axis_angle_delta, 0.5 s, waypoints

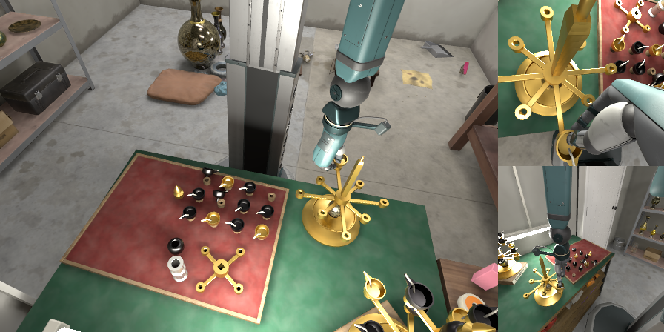R 310 325 144, -48 37 -80, 64 -48 -60, 0, tips 15 40 125, 16 56 126, 6 44 69. Base. Camera 844 251 700, -61 -19 -77, -33 94 3

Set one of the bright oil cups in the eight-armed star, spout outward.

position: 0.0 0.0 -1.4; rotation: -0.56 -0.78 -0.27 0.1; thumb: 0.2 0.4 -0.1; index: 0.1 -0.5 -0.1; middle: 0.0 0.0 0.0
base: 0.0 0.0 0.0
